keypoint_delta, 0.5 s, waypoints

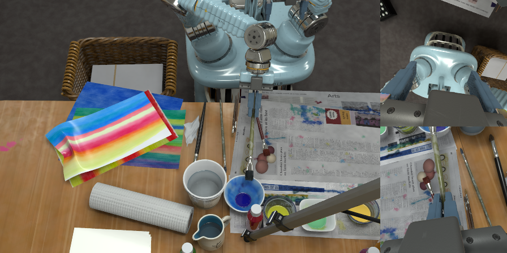R 148 1243 841, -7 79 -61, -99 0 12, 8. L 253 1136 1126, 0 100 0, -100 0 -5, 94. Camera 1346, -3 84 54, 100 3 0

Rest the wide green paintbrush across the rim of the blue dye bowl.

R495502399477499499494499501 L500500500
